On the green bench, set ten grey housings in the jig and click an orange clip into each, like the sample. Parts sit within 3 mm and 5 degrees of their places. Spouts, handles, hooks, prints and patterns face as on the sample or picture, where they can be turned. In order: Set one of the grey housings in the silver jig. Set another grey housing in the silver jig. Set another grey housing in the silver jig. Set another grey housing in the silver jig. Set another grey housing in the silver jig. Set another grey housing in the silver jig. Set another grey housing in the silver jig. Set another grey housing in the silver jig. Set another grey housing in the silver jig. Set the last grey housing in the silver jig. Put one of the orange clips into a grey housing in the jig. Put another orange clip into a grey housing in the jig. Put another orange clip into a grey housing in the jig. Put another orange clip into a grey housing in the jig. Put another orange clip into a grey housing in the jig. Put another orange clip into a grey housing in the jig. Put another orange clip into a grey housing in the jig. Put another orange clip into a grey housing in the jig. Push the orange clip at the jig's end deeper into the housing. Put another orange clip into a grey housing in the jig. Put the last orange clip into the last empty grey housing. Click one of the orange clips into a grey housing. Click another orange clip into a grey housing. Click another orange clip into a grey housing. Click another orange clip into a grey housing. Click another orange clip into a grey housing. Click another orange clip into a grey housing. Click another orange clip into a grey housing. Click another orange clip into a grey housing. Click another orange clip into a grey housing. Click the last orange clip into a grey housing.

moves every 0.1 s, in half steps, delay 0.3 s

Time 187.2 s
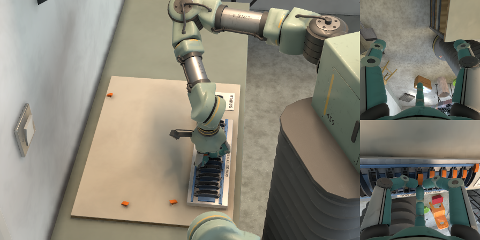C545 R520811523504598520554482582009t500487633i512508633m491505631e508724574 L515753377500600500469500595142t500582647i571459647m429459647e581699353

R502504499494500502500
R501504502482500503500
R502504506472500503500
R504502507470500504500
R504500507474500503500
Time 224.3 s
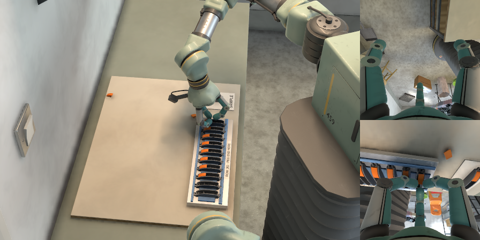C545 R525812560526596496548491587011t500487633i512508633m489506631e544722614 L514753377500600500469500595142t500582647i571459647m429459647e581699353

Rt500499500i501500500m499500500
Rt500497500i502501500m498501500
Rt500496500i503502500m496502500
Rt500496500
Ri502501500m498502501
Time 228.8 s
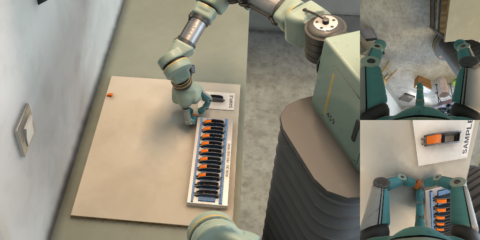C545 R513819572526596510572488432019t500482633i515509633m485509633e538725610 L515753377500600500469500595142t500582647i571459647m429459647e581699353

Ri495497500m505498500
R504496499t500505500m505497500
Rt500501499i498499499m502499499
Ri499499498m501498498
Rt500501498
R502496499t500503499i498499499m502498499
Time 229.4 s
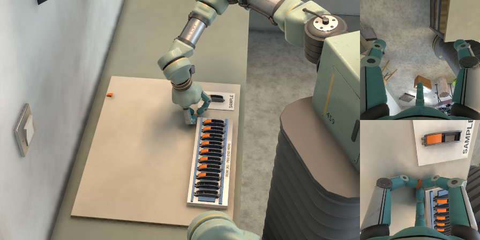C545 R513819572526596510572487432011t500486633i511507633m488507633e538725610 L515753377500600500469500595142t500582647i571459647m429459647e581699353

R500492500
R498486501500498500500
R489480499500492500500
R479478498500482500500
R464482495500470500500
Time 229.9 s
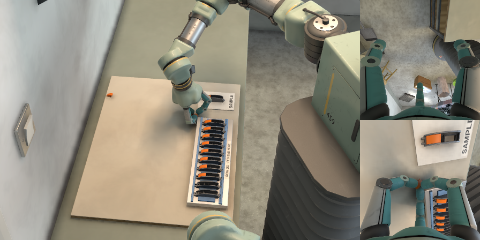C545 R513819572526596510572487432009t500486633i509505631m489508633e538725610 L515753377500600500469500595142t500582647i571459647m429459647e581699353

R453490496500462500500
R453500496500464500500e458492468
R460506498501470502500e465496472
R475508499501480502500
R489506499
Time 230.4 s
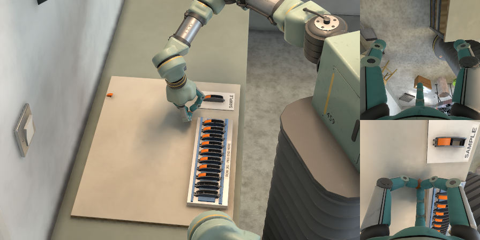C545 R507815572525596514582487444009t500486633i509505631m489508633e535724608 L515753377500600500469500595142t500582647i571459647m429459647e581699353

R498504501500496500500
hold
hold
hold
R502500499
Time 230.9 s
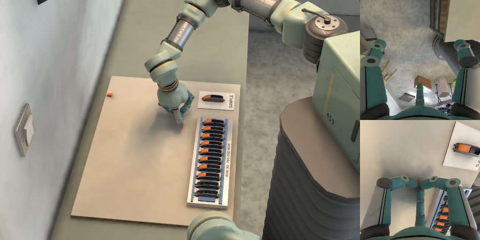C545 R501817572522596518589488456009t500486633i509505631m489508633e531723604 L515753377500600500469500595142t500582647i571459647m429459647e581699353

R502504499m502496498
R504504499
hold
R502500499
R502498499
hold
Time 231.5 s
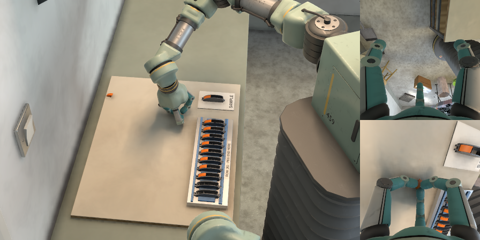C545 R501818572522596518589487456009t500486633i509505631m489508633e530724604 L515753377500600500469500595142t500582647i571459647m429459647e581699353

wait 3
Rt500501499m501498499
Rt500501500m501500500
Rt500498500i501501500m499501500
Rt500497500i503502500m497502500
Rt500495500i504502500m496502500
